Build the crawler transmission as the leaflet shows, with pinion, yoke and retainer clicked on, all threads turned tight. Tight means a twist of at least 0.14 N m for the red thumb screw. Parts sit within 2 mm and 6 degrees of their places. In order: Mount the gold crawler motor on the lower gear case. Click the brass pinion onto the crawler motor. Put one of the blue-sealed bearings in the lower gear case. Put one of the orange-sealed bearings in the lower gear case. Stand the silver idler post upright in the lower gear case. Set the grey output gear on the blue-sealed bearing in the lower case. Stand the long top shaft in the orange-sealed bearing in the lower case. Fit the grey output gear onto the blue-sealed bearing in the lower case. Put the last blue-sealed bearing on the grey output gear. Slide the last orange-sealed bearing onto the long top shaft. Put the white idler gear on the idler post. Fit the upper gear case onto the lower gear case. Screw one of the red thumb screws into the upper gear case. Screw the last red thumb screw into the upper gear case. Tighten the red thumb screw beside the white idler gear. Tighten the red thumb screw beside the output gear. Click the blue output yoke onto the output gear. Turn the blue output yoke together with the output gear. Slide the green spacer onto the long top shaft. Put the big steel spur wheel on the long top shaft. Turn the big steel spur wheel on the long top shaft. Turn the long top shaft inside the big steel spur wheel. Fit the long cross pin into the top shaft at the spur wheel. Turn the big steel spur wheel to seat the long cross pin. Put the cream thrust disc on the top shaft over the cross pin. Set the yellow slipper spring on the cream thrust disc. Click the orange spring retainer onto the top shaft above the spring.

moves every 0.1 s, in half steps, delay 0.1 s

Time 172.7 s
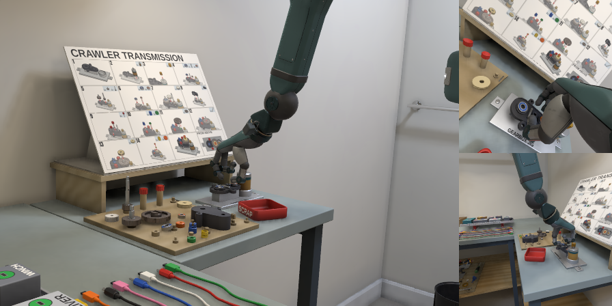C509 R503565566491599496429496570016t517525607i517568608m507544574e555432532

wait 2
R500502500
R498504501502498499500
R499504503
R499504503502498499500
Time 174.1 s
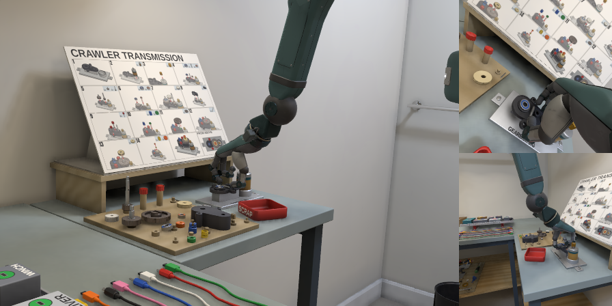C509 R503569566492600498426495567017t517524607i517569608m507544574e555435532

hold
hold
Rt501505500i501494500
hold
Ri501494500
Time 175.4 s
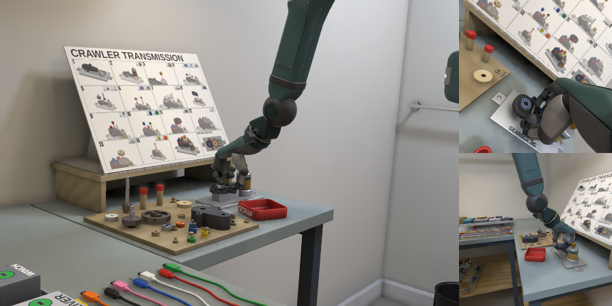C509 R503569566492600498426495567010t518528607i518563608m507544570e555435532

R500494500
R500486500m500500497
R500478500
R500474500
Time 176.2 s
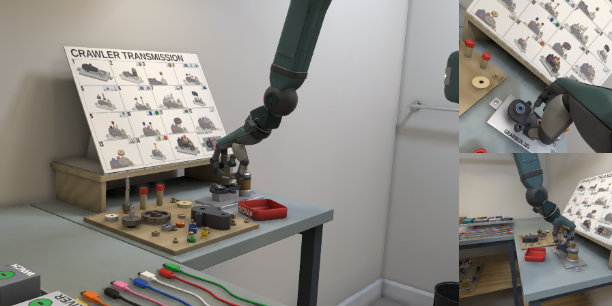C509 R503562566492600498426495567010t518529607i518563609m507544564e556429531

hold
hold
R499498494504494498500
R495496487508488498500
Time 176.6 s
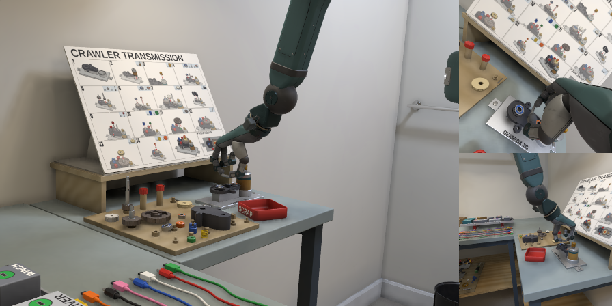C509 R502562566492600499425495566010t518529607i518563609m507545563e556429531

R490496478512480498500
R488496473516476496500
R486496469519472497500
R485496467520470496500
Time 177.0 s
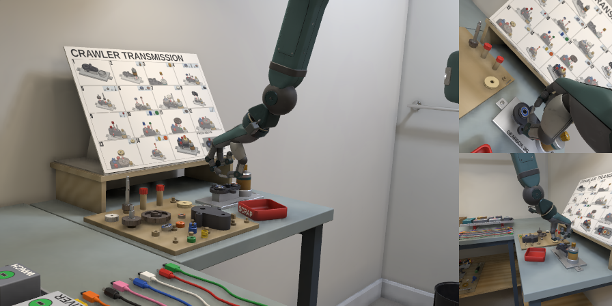C509 R500561561494599508415491553010t518529607i518563609m507545563e554429528

R484498466522470495500
R483498464522470495500
R485500463523470497500
R485500463523470497500
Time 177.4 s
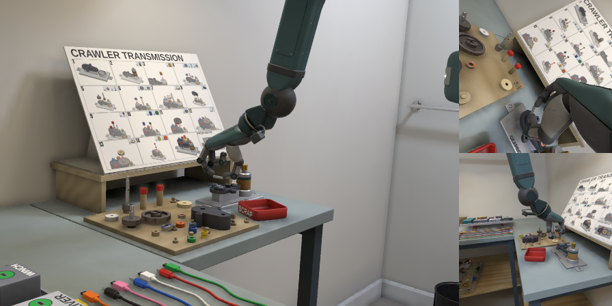C509 R497561555494597523406487531010t518529607i518563609m507545563e551429524

R484502466523470497500
R484502466523470497500
R486504465523472497500
R486504465523472497500
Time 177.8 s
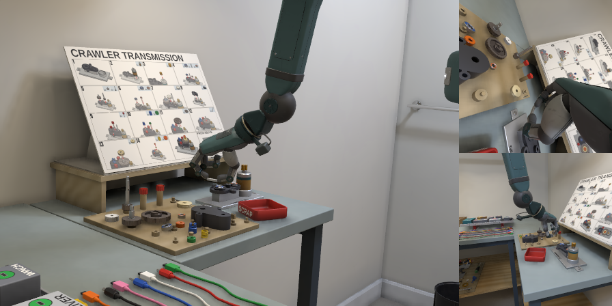C509 R494561549490592538401486508010t518529607i518563609m507545563e548430519

R486504465524472498500
R486506465524472498500
R486510465524472498500
R486514465524472498500
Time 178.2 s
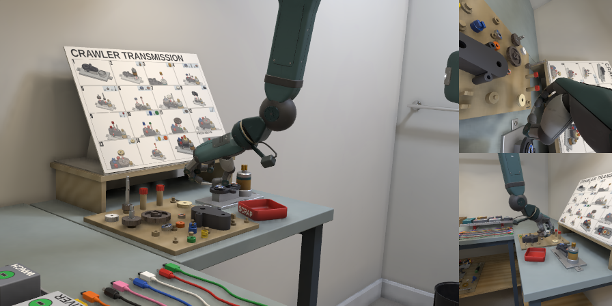C509 R490562542483585551402489486010t518529607i518563609m507545563e545433515

R486520465525474500500
R487522466523476501500
R488524470522478499500
R490524473520480499500
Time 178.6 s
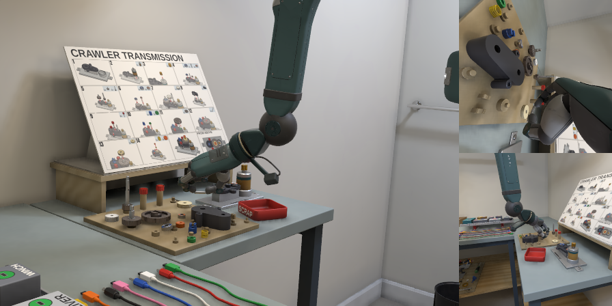C509 R487566536474575561406493467010t518529607i518563609m507545563e542439511

R494520480513486500500
R494514485509490500500
R495508491507494501500
R497506495504496500500
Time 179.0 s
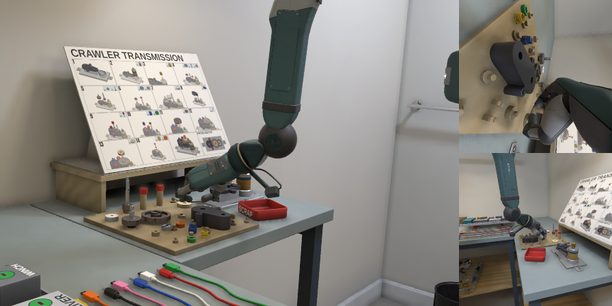C509 R486569533469570564409497459010t518529607i518563609m507545563e540443509

R500512496
R501516497
R500520500
R500520500
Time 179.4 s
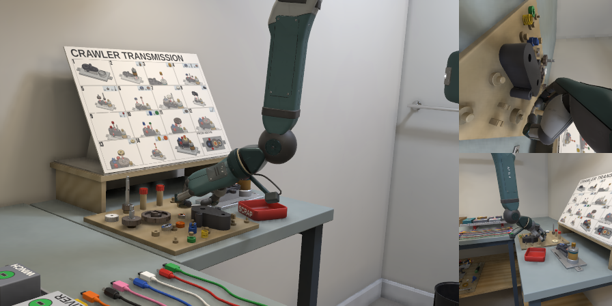C509 R486572533468570565409497459010t518529607i518563609m507545563e540446509

R500518500
R500512500
hold
hold
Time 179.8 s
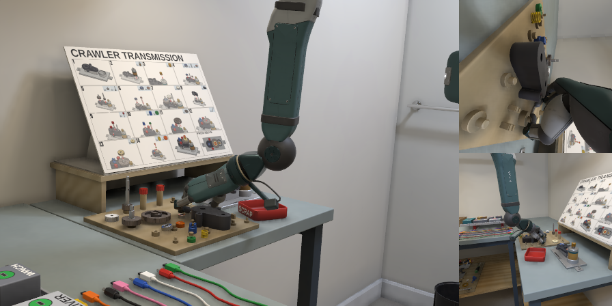C509 R486574533468570565409497459010t518529607i518563609m507545563e539448509

R500504500
hold
R500500500
hold
hold
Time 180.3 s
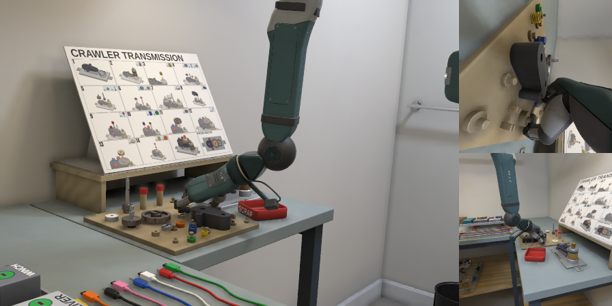C509 R485574533469570564409497459010t518529607i518563609m507545563e539448509

hold
Rt499504498i501493497
Rt500502499i501497499
Rt500499500i500501500
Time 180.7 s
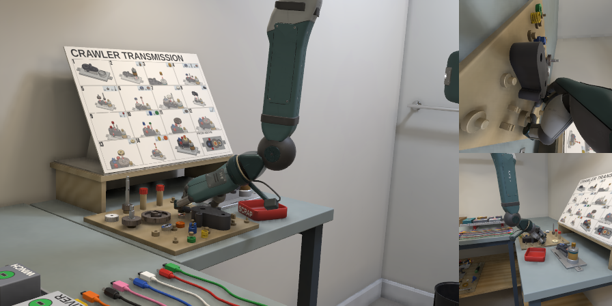C509 R485574533469570564409497459010t518529607i518563609m507545563e539448509

Rt500497500i500503500
Rt500494501i499505500
Rt500496501i499506500m500500501
Rt500498500
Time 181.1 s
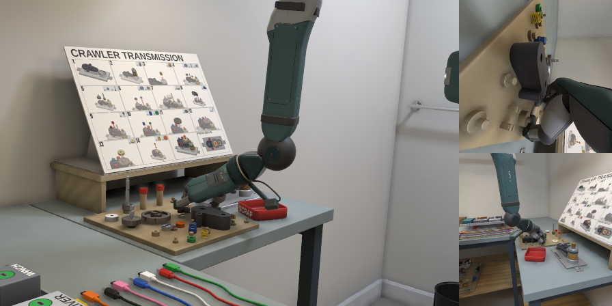C509 R485574533469570564409497459016t517525607i517567609m507545563e539448509

hold
Rt500499499
R500486500
R502470499m500500501
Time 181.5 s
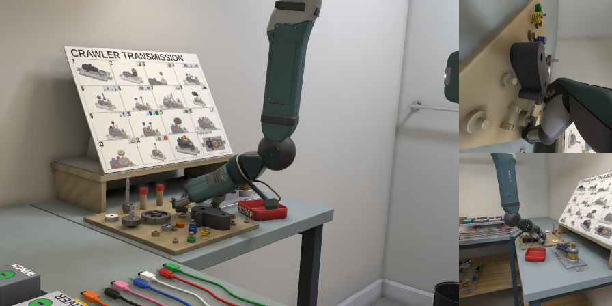C509 R486574533469570564409497459019t517524607i517570609m507545564e539448509

R503462501492506498500t500501500i500500499m500499505
R504466503481512494500i500499499m500499507
R502476504476516493500m500499507
R502484504475518491500m500500505
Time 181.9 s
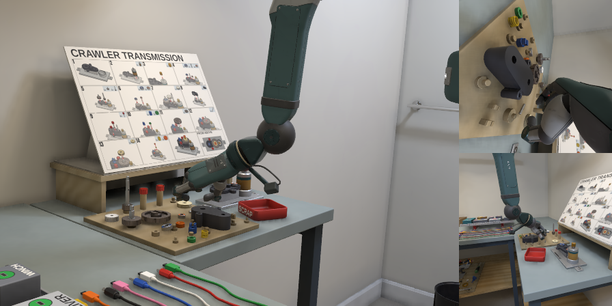C509 R486567532475577559406496465017t517524607i517569608m507543571e541439509

R502490504475520491500m500500503
R505490504474520489500
R505492504474522489500m500500501
R504492503475522491500
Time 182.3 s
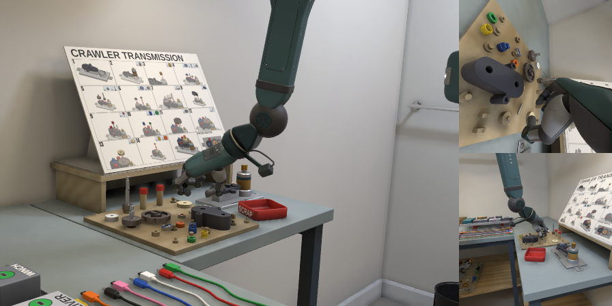C509 R488566533489588546402498480016t517525607i517569608m507543573e543433510

R504492503476522493500
R504492503477524494500
R502494504477526499500
R502496504479526502500
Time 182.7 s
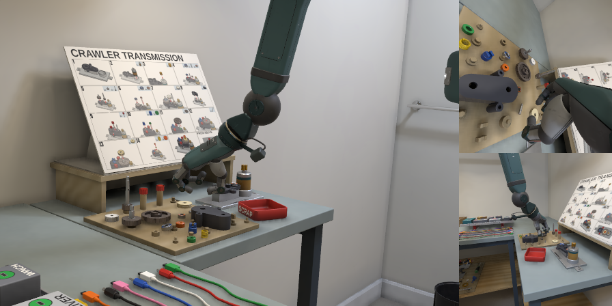C509 R489565533498595531400499497017t517525607i517569608m507543574e545430511

R504496503479526502500
R504496503479528502500
R504496503479528502500
R504496503480528504500
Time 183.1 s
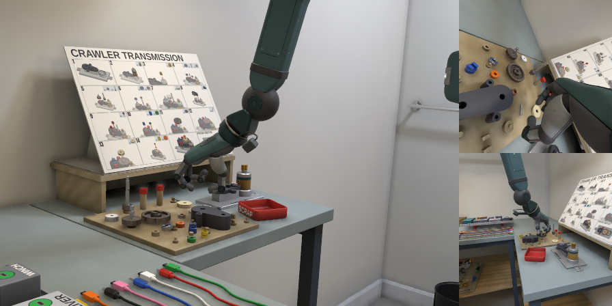C509 R490564532501599516402498517017t517525607i517569608m507543574e545429512

R505496504481526503500
R505498504480526501500
R504498503485522501500
R503498501489516501500
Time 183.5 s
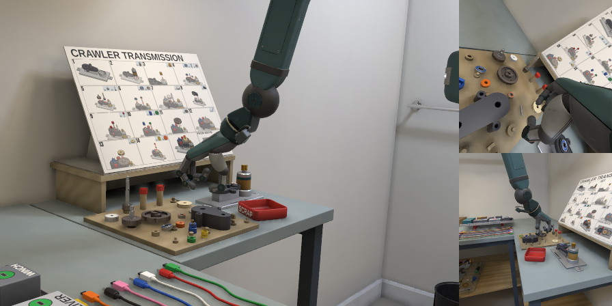C509 R490564532501600503406500535017t517525607i517569608m507543574e546428513

R503498501494508501500
hold
hold
R500500500500500500500
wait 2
R500500500497506504500t500505500i501495500
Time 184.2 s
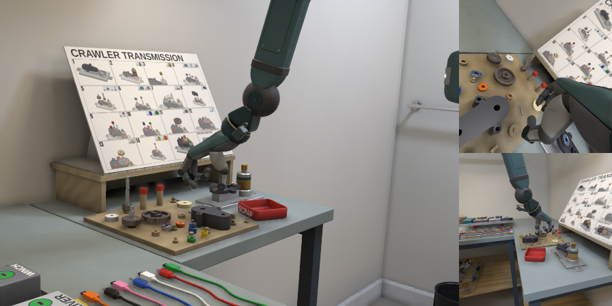C509 R491563532500600500408500539017t517525607i517569608m507543574e546428513

R498502501495512507500
R499502503490518510500i501495500
R499502503487522514500i500495500
R499502503486524517500t500501500i500495500
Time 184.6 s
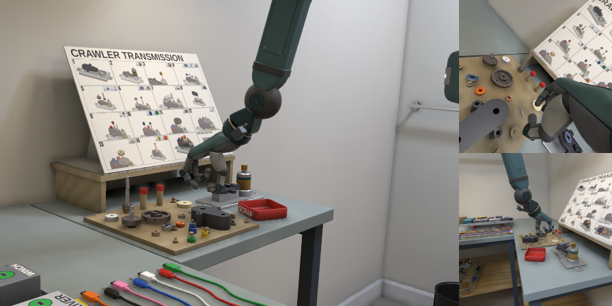C509 R490563533494600495412497547009t517529607i518564608m507543574e546429514

R501502502484526517500t500502500i500497500
R501502502484526517500t500503500
R498504501483526518500t500502500
R498504501483526518500t500501499i500497499
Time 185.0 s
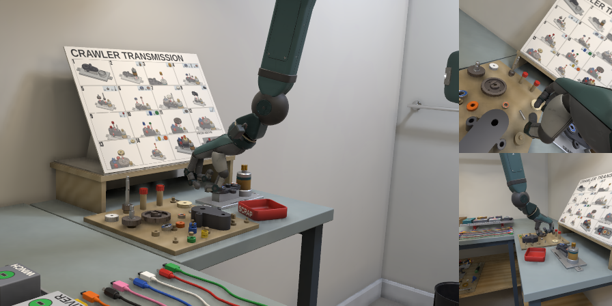C509 R489564533480597487423493563005t517532607i518560608m507543574e546431515

R499504503484524520500t500502500i500499500
R499506503484524520500t500501499i500498499
R501508502483524518500t500501500i500501500
R501512502481524519500
